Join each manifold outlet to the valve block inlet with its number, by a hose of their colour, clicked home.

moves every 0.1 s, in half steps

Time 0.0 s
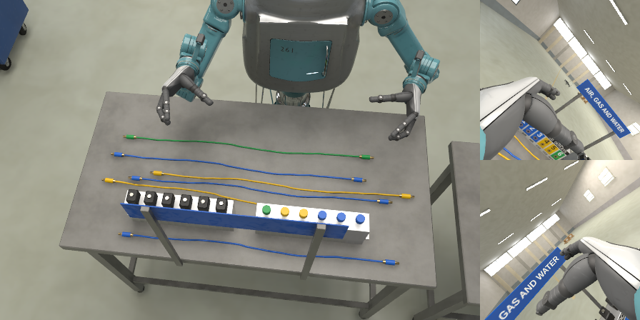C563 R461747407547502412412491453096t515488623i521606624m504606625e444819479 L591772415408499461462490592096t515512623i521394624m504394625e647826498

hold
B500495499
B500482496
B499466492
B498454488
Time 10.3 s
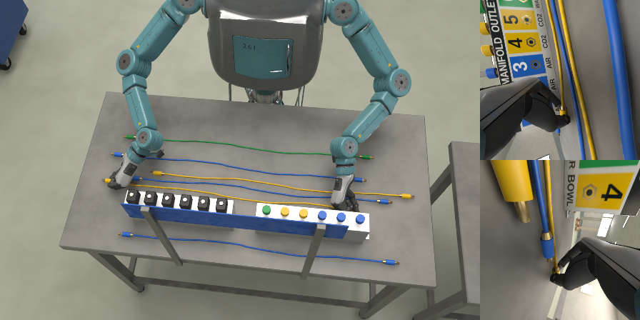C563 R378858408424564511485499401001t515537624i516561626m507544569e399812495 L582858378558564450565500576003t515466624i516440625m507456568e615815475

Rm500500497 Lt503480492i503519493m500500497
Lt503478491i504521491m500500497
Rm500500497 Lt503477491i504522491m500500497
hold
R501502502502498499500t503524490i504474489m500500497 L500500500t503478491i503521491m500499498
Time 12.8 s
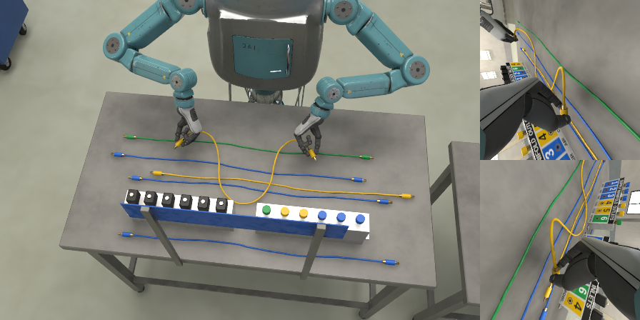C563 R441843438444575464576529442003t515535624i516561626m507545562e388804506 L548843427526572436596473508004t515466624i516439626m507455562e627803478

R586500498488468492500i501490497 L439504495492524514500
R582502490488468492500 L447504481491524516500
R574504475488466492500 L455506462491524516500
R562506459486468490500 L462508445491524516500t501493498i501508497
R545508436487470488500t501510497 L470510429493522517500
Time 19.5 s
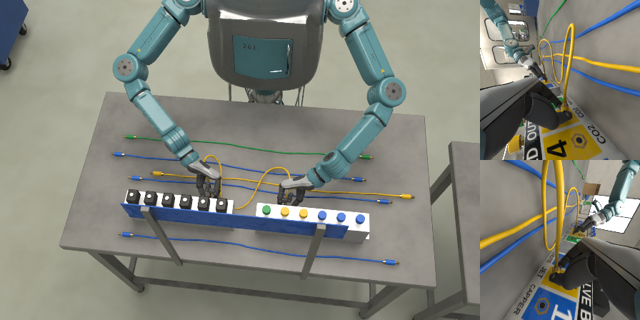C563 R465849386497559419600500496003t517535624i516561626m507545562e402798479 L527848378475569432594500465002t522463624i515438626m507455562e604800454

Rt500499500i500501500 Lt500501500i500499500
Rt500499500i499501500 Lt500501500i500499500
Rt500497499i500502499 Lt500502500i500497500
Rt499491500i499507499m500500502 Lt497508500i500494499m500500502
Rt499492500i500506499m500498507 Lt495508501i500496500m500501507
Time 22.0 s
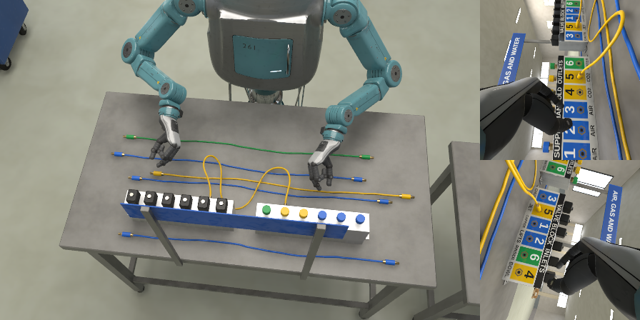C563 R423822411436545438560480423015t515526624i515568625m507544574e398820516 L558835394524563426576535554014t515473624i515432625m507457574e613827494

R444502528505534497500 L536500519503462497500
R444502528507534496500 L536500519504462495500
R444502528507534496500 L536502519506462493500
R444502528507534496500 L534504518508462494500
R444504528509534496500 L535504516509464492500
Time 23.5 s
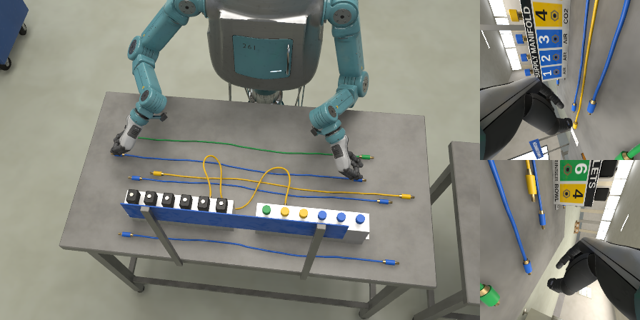C563 R382842433424564509488500401015t515526624i515568625m507544574e401824521 L587842409575565491511501599014t515473624i515432625m507457574e589838492

L502502501502498499500
hold
hold
R500500500
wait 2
R501532502 L496532501498502499500
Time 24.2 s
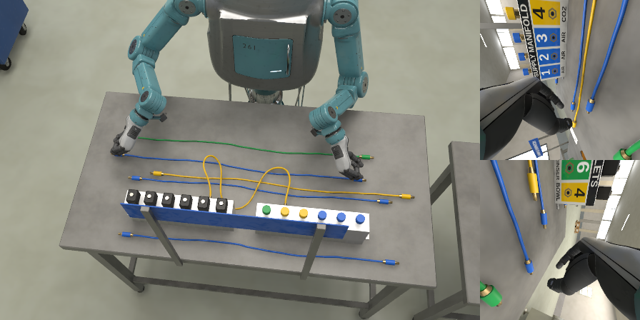C563 R382842433424564509488500401015t515526624i515568625m507544574e401824521 L587842409576565492511500599014t515473624i515432625m507457574e589838492

R505562504 L493564502
R505570504 L495572503501502498500
R502558501 L498560501
R500542500 L500542500
R500526500 L500524500
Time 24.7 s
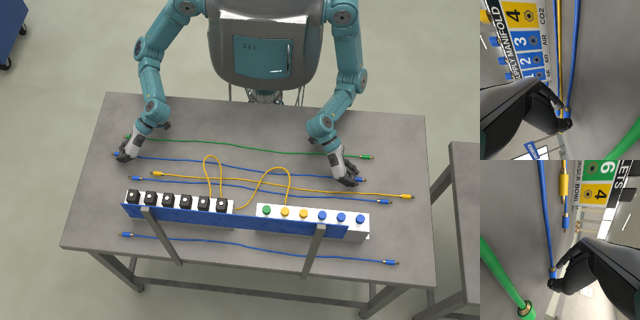C563 R383857434424564509488500401015t515526624i515568625m507544574e405828524 L586857409576564491512500599014t515473624i515432625m507457574e589839498

R500512500 L500510500
L500504500
R500502500501500498500
Lt500501500
Rt501500500 Li500501500
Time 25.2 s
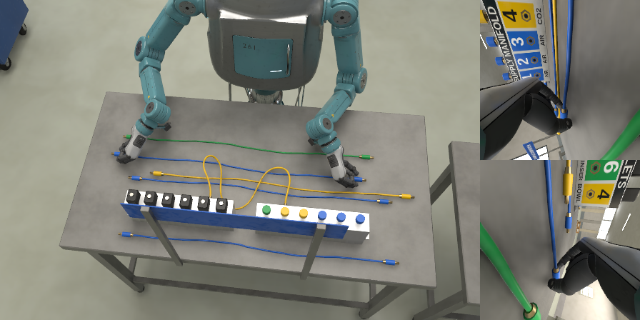C563 R383858434424564509488500401014t514526624i515567625m507544574e406828524 L586858409576564491512500599014t515473624i515432625m507457574e589839498

Rt501503500i500497500 Lt501498500i500503500
Rt501505500i500495500 Lt500496500i500505500
Li500505500
Rt501505500i501494500 Lt500496500i500506500
Rt501505500i501494500 Lt501496500i501506500
Rt501505500i501493500 Li501507499
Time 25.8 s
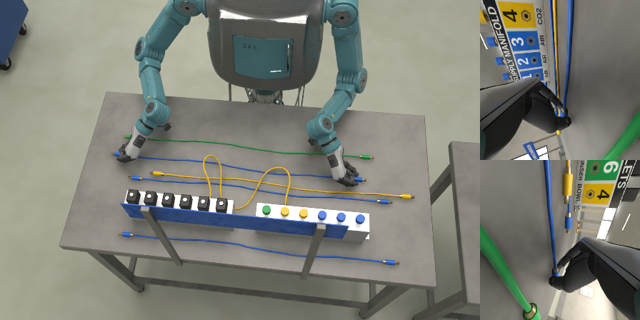C563 R383858434424564509488500401006t515532624i515563626m507544574e406828524 L586858409576564491512500599007t515469624i515437626m507457574e589840498

Rt500505500i501492500 Lt500496500i501508499
Rt501504499i501493498 Lt501500500i500503499
Rt502513495i503484494m500500498 Lt501490497i502511496m500500499
Rt503523491i505476489m500500497 Lt502481493i504520492m500500497
Rt503526489i505473487m500500497 Lt503474490i505525489
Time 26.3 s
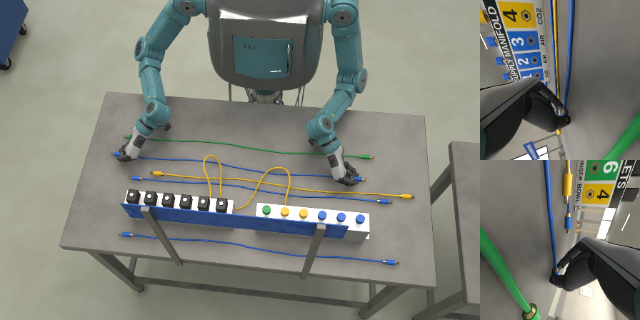C563 R383858434424564509488499401002t515534624i515559626m507544572e406828524 L586858409576564491512500599003t515467624i516441625m507456573e589839498

Rm500500497 Lt503476490m500500497
Ri505474488m500500497 Li504525489m500500497
Rm500500497 Lt502479492i504523491m500500497
Rm500500497 Lt503476491i505525489m500500497
Lm500500497
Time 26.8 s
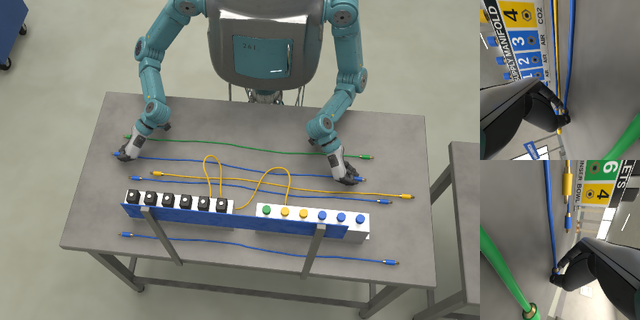C563 R383858434424564509488499401002t515535624i516559626m507544567e406828524 L587858409576564491512500599002t515466624i517441626m507456568e589839498

Rm500500497 Lt503476490m500500497
Lm500500497
R502500501t503524491i505475489m500500497 L500500500502502501500t503477491i504524489m500500497
R506482502507492498500t503522492i504477490m500501498 L499488502504510501500t503480492i504522490m500499498
R512458501513484499500t503520492i504478491 L497474503507518504500t502481493i503520491m500499498
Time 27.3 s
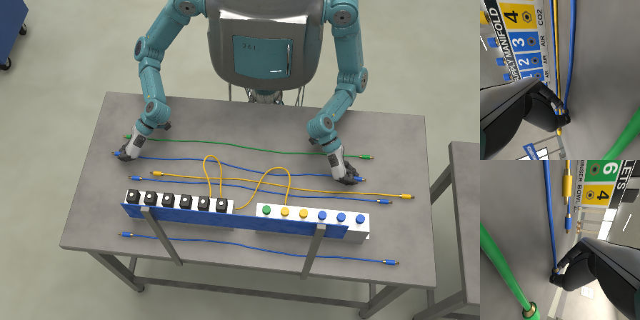C563 R383857434424564508490501400002t515534624i516559626m507544563e405827524 L586857409576564489515499599002t515466624i519442626m507456564e590839499

R524444503518476501500t502514496i503485495m500501499e462468493 L499462504511524505500t503485495i500517493
R538444505521470500500t501508498i500490497 L498456506515528506500t503491498i499510497
R557456506521468500500t502509497 L495456509515530504500t502493498i501508498
R571472508518468501500t502512497i500488496 L492460512515530504500t501491497
R583484507516466502500t502510497i501490496 L488468519518530503500t500492498i501508498
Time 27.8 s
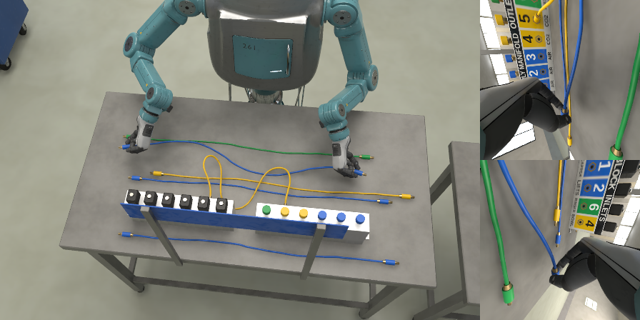C563 R395845435422563499517519403004t515534624i516559626m507545563e398821522 L585847411569570479540488591004t516467624i516441626m507455563e599836497

R590488507514466502500t502509498i502491497 L482476526520530504500i501508497
R594492506510464501500 L473484528516530502500
R595496502504464499500i501491497 L469490527512530503500
R596498498501464496500 L462494524506532502500
R597498497497464495500 L459496519499534502500
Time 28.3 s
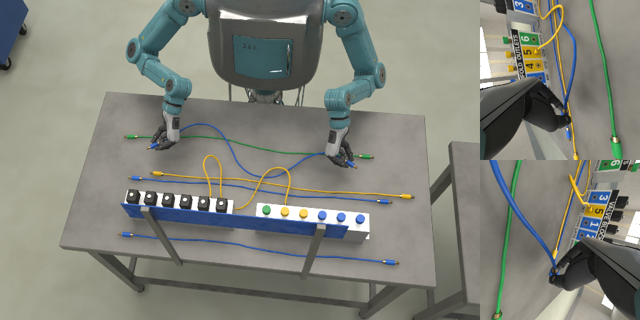C563 R420843435426563478547525416004t515533625i516559626m507545563e401823518 L577843418560574469564479574004t516467624i516441625m507455562e604834497

R597500497495462494500 L456498514494534505500
R595500496496462493500 L457500513493532504500
R595500496498464493500 L459502507491532504500
R595500496495464494500 L463502500491534504500
R595500496495462494500 L469504491492534506500
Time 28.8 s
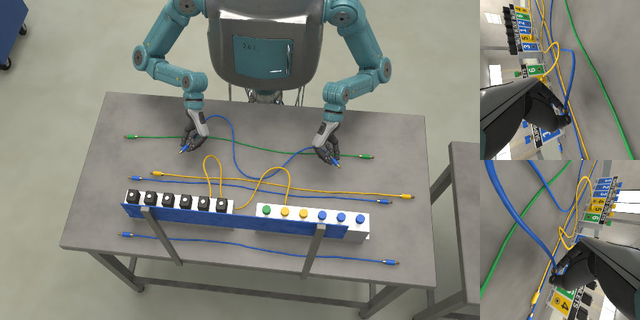C563 R447843433441565452574519436004t515533625i516559626m507545563e406827515 L566843419545572448584485552004t516467624i516441625m507455562e609832502

R593500495495462494500 L472504482492532506500
R591502487496464493500 L478506469492534506500
R586504477496464493500 L482506460492534506500
R575506457496464491500 L487508452494534507500t500491497
R562508435497464489500t502512496i502490497 L488508447494534507500t501490497i502510497
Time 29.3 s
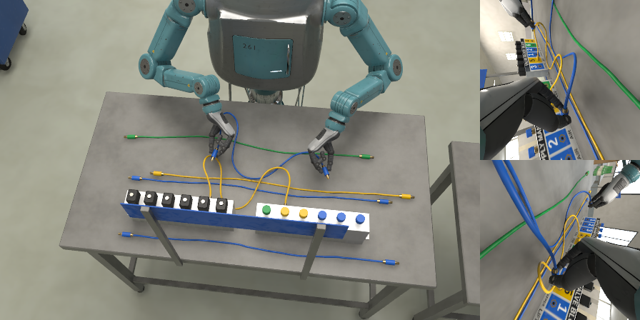C563 R471843426465566433592513463004t515533625i516559626m507545563e412829507 L559844410522570432597493524004t516467624i516441625m507455562e617826498

R545510415496468486500t502513496i502489497 L490508441494534507500t501488496i502512496
R532512403496472486500t502515495i502487496 L492510435494534507500t501487496i502513496
R520514395498476487500t502516495i502484495 L494512427496534507500t501485495i502515495e500474442
R511516395499480489500t503517494i503483494 L494514421496530507500t501484494i503517494
R501514409498488491500t503518493i503482493 L492512427496520505500
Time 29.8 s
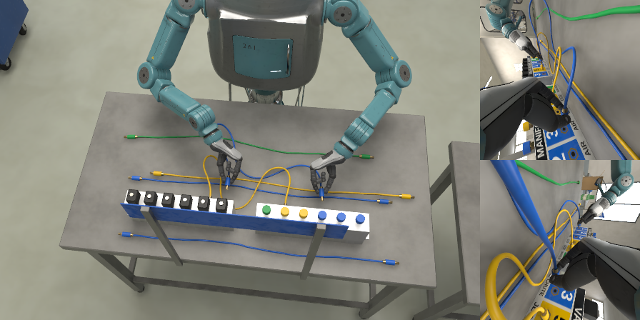C563 R480847401489566426599502487003t515534624i516559626m507545563e414822490 L555847392497567426600499495003t516466624i516441626m507455562e618819484

R495512430499494496500 L494510440498510501500
R494508457 L496508463500504500500
R496504478500498500500 L497504482t501487496i502514495
Rt503515495i502486495 L498502493t500492498i501509497
Rt502510497i501491497 Lt501494499i501507498
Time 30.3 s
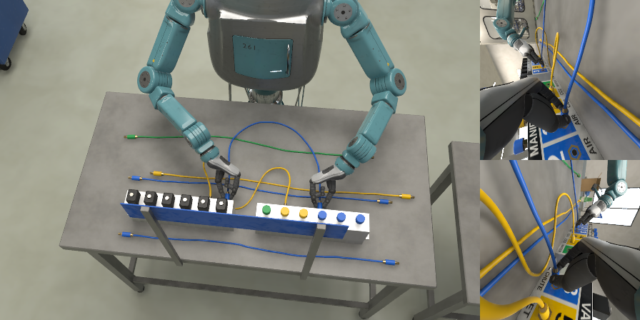C563 R480849390493566425600500491003t515534624i516559626m507545563e416818483 L554849382493567426600500490004t515467624i516441626m507455562e613818476

R500500500t502509498i501492498
Lt501492498
hold
hold
L498500499
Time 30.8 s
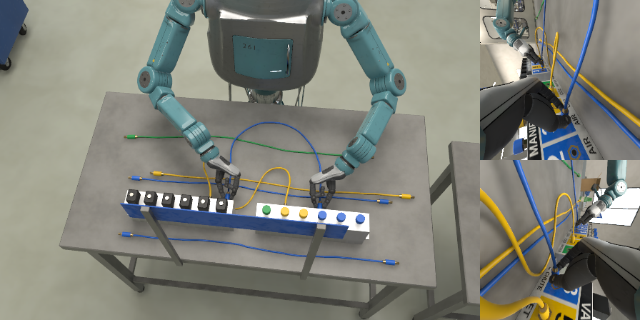C563 R480849390493566425600500491004t516534625i515560626m507545563e417818483 L554849382493567426600500490004t516467624i516441626m507455562e613818476

L497500497
R499500496 L498500493
R497500489 L498500491
R498500485 L499500489
R498500485 L499498489
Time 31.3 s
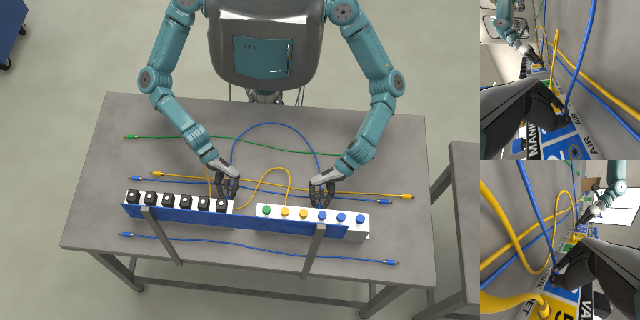C563 R479849388493566425600500491004t516534625i515560626m507545563e417818482 L554849380493567426600500490004t516467624i516441626m507455562e612818475

L498498493
hold
R499500498t501510497i502489496 L501502498t500491497i500508497
Rt500508498i501490497 Lt500492498
Rt500511496i502488496m500500501 L501500496t501489496i502511496m500500501
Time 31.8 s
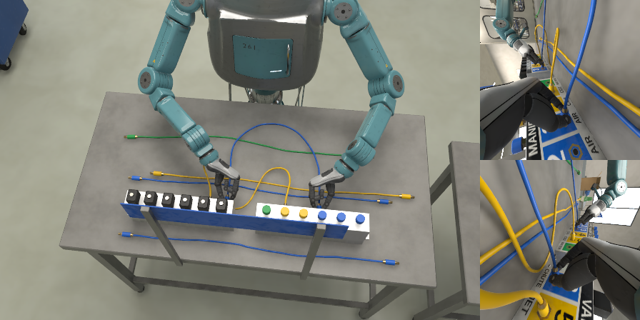C563 R479849387493566425600500491004t516534625i516560626m507545563e417817481 L553849380493567426600500490004t516467624i516441626m507455562e611818474

R497500495500494500500t501518493i503482493 L502498494500504500500t501482493i503518493
R495500490500490500500t502526489i505474488 L501498490500506500500t503473489i505526488
R492500483500488500500t503529487i506470486 L501498482500508500500t503471487i506529486
R493498475500490500500t503532485i507468483 L503496474500510500500t503468485i507532483
R491498473498490499500t503533484i507466482 L504496470500510500500
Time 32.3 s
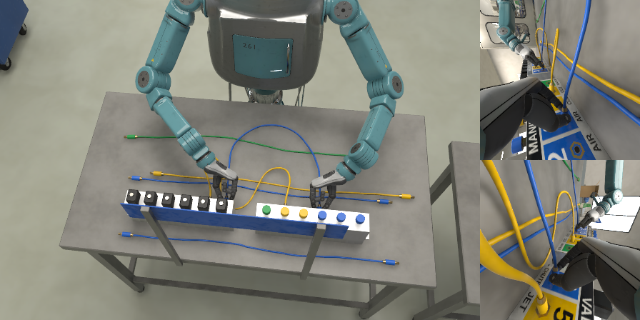C563 R479848386498566425600500498002t517535624i516559626m507545563e417814479 L553849378489567427599500485002t517465623i516441625m507455563e610817471

R491498473498492499500t502533484m499500499 L502496471500508500500m500500499
R490498470498492501500 L503496470498506499500
R489498468498494501500 L504498466498506499500
R489500468498496499500 L503500468
R490504470 L503504470496500501500
